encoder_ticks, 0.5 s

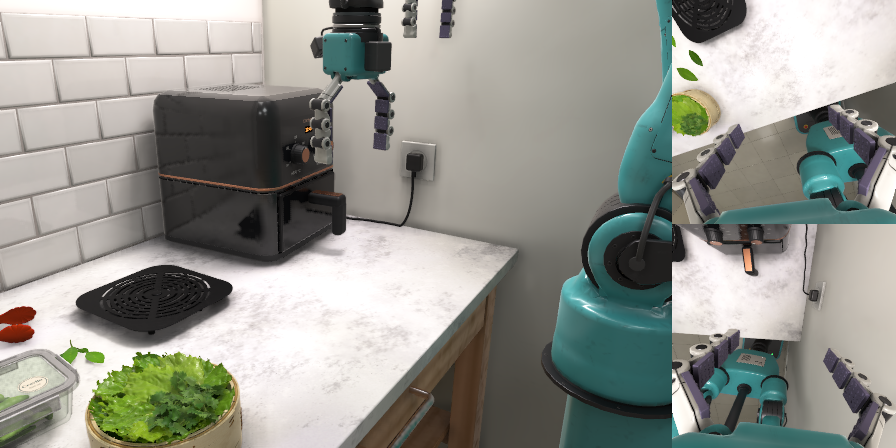R joints -6 14 67 0 90 6, 514 -131 427, 0 0 -100, 0 -100 0, 116. L joints 10 -10 96 0 90 -10, 393 243 271, 0 0 -100, 0 -100 0, 116. Torso joints 126. Camera -86 844 429, 61 -72 -32, -76 -65 1
1985,2203,2809,2048,3072,2111,116,2164,1940,3140,2048,3072,1932,116,126

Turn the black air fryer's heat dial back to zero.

1985,2214,2780,2048,3072,2111,116,2165,1939,3139,2048,3072,1931,116,113
